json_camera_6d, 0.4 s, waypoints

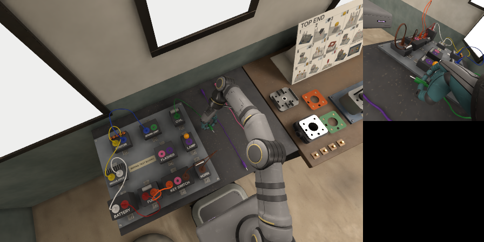R 128 30 887, 21 62 76, -88 46 -14, 2, tips 15 28 90, 16 48 91, 6 38 54. Base. Camera 901, -6 -36 -93
{"arm": {"position": [0.128, 0.030, 0.887], "rotation": [0.435, 0.635, -0.638, -0.876, 0.464, -0.136], "gripper": 0.002, "thumb": [0.015, 0.028, 0.090], "index": [0.016, 0.048, 0.091], "middle": [0.006, 0.038, 0.054]}, "base": [0.000, 0.000, 0.000]}

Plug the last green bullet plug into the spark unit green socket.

{"arm": {"position": [0.050, -0.039, 0.779], "rotation": [0.552, 0.785, -0.282, -0.824, 0.462, -0.329], "gripper": 0.000, "thumb": [0.016, 0.031, 0.088], "index": [0.017, 0.043, 0.089], "middle": [0.006, 0.038, 0.054]}, "base": [0.000, 0.000, 0.000]}
